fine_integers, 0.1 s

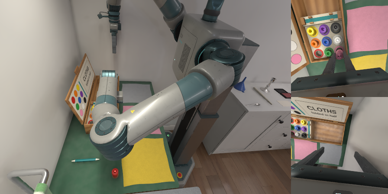R 471 -376 1127, 0 0 -100, 0 -100 0, 128. L 479 72 907, -1 0 -100, -100 0 1, 30. Camera 429 639 1546, -17 -74 -65, -98 13 12
47115,-37572,112705,31404,1,-36,12800,47938,7181,90730,22195,-22208,-88,2999

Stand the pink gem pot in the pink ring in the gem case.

47104,-37534,112720,31407,0,-19,12800,47868,6922,89220,22183,-22210,34,2425
